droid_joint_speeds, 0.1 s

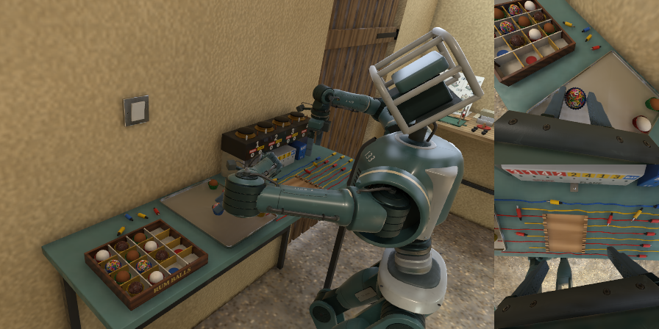R joints 96 72 -79 123 -80 103 -128, 357 -302 177, 0 -1 -100, 0 -100 1, 110. L joints 93 30 -104 113 48 -92 -68, 512 134 93, 61 27 -74, 42 -91 1, 40. Torso joints 377. Base. Camera 51 992 731, 36 -82 -45, -89 -45 10

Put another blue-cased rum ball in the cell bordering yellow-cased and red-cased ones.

[-0.01, 0.00, -0.01, 0.00, -0.01, -0.01, 0.00, 0.00, 0.11, 0.89, -0.15, 0.34, -0.17, 0.37, -0.40, 0.65, 0.005, 0.000, 0.000, 0.00]
